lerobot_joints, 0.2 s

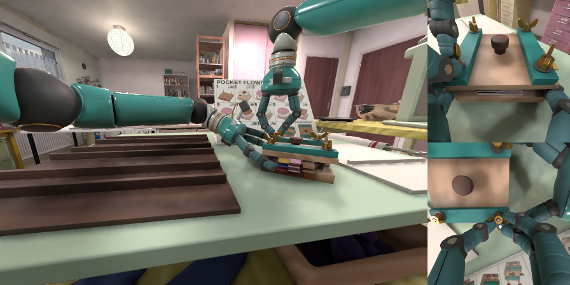R joints 119 54 -77 84 98 -91 -13, 576 -121 877, 0 -1 -100, 34 94 -1, 7, tips 0 -12 146, 12 13 147, -12 10 147. L joints 92 36 -59 69 -49 64 -172, 527 -103 823, -32 -85 -43, -92 38 -6, 117, tips 0 69 145, 12 -66 146, -12 -65 148. Torso joints 355. Base. Camera 184 9 928, 97 9 -23, 9 -100 0
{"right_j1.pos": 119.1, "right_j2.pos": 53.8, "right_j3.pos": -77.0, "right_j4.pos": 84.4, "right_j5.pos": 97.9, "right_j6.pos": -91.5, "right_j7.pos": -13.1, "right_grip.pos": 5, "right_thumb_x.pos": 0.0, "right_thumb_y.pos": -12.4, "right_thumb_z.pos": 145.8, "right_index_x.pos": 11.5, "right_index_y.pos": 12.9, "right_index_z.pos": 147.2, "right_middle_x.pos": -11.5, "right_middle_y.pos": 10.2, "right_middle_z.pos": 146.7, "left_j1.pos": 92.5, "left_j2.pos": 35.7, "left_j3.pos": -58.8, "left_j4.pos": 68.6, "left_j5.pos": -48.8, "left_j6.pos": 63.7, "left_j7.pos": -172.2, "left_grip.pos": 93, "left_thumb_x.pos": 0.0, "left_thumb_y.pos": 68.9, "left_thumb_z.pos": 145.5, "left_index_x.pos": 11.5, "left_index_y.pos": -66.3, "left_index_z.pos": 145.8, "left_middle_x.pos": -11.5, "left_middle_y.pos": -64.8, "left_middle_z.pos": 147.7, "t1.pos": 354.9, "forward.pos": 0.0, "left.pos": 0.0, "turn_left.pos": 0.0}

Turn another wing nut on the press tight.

{"right_j1.pos": 119.0, "right_j2.pos": 53.9, "right_j3.pos": -77.0, "right_j4.pos": 84.5, "right_j5.pos": 97.9, "right_j6.pos": -91.4, "right_j7.pos": -3.5, "right_grip.pos": 4, "right_thumb_x.pos": 0.0, "right_thumb_y.pos": -10.5, "right_thumb_z.pos": 145.1, "right_index_x.pos": 11.5, "right_index_y.pos": 11.4, "right_index_z.pos": 146.8, "right_middle_x.pos": -11.5, "right_middle_y.pos": 10.1, "right_middle_z.pos": 146.7, "left_j1.pos": 91.9, "left_j2.pos": 35.9, "left_j3.pos": -58.8, "left_j4.pos": 69.4, "left_j5.pos": -49.2, "left_j6.pos": 62.4, "left_j7.pos": -172.0, "left_grip.pos": 81, "left_thumb_x.pos": 0.0, "left_thumb_y.pos": 38.0, "left_thumb_z.pos": 149.5, "left_index_x.pos": 11.5, "left_index_y.pos": -56.7, "left_index_z.pos": 148.0, "left_middle_x.pos": -11.5, "left_middle_y.pos": -34.7, "left_middle_z.pos": 150.8, "t1.pos": 354.7, "forward.pos": 0.0, "left.pos": -0.1, "turn_left.pos": 0.0}
